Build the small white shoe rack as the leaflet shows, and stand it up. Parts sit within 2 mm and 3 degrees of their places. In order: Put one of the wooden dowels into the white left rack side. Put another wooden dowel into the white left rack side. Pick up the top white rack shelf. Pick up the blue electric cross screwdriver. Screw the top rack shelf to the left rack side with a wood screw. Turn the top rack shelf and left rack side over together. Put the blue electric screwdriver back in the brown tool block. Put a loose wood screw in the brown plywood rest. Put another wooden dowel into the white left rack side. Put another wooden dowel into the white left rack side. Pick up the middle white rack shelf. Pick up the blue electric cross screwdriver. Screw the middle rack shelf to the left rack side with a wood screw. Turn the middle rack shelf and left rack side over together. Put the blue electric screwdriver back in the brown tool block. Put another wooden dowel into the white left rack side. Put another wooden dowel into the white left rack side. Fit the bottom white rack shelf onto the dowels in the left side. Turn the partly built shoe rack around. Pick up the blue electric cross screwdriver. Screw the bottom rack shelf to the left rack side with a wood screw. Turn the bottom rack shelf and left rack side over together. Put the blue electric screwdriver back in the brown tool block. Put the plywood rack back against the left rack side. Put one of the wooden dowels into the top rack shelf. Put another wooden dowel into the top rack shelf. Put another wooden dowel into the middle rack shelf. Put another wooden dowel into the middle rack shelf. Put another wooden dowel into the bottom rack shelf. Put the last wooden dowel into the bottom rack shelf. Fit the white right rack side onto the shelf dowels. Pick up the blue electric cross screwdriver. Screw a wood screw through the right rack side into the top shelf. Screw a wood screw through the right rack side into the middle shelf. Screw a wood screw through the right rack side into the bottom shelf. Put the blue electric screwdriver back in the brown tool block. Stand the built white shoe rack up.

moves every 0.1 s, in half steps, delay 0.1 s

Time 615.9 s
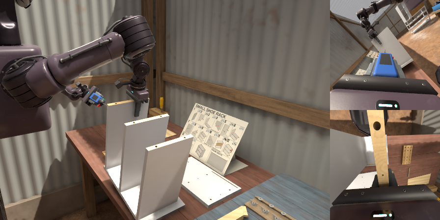C518 R467597508490598515442482580016e477509424 L409596576558501419442571459042e318551571

R501542496484498488500e485504565
R493534505486500490500e484508561
R488528512489500491500e482512561
R486524512491500493500e482512557
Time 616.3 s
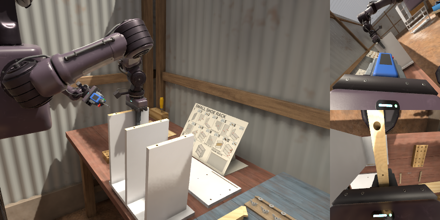C518 R466607510497600504441495581016e475511436 L409596576558501419442571459042e318551571

R489520508493498495500e484512547
R492516503495498497500e487512536
R497508496e491508523
R499498494e495504511 L501494492
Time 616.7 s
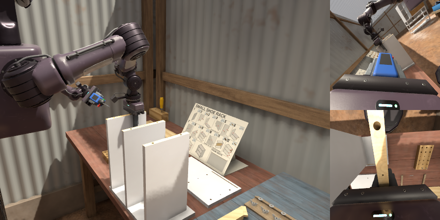C518 R464612513500600500441500581016e472513443 L408596576558501419442571459042e318551571

Re497504508
hold
hold
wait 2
L503494492
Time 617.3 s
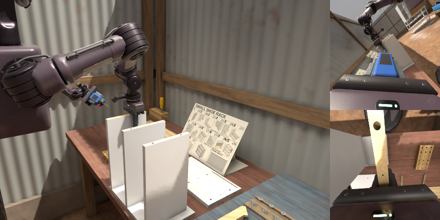C518 R464612513500600500441500581016e472513443 L409596576558501419442571459042e318551571

L505494489
hold
hold
R499492496500500500500 L501494494
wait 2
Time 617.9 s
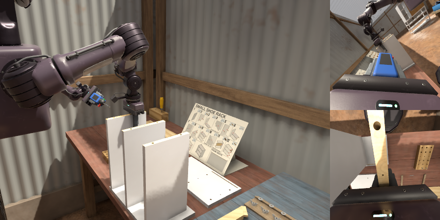C518 R464612513501600500441500581016e472513443 L409595575558501419442571459042e318551571

hold
hold
R497490496
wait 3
R499498496500500500520
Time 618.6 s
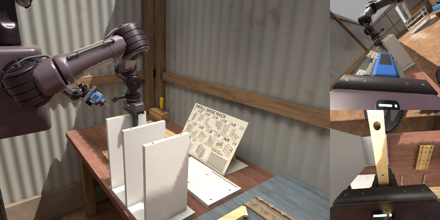C518 R464612513501600500441500581016e472513443 L410595575558501419442571459042e318551571

hold
hold
hold
hold
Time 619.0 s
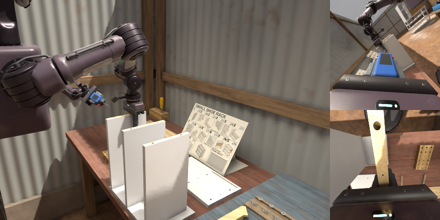C518 R464612513501600500441500581020e472513443 L409595575558501419442571459042e318551571

hold
R499492494 L507496495498498502500
R499466494 L528492498489494512500
R501440494 L550488499483488523500
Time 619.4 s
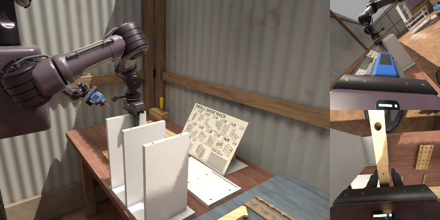C518 R464608513501600500441500581036e472511442 L412595576560501420440567456042e319551571

R501428494 L566488499476482532500
R499426494 L577492500473478538500
R499434494 L578502497472476546500
R499448496 L574512496475476552500
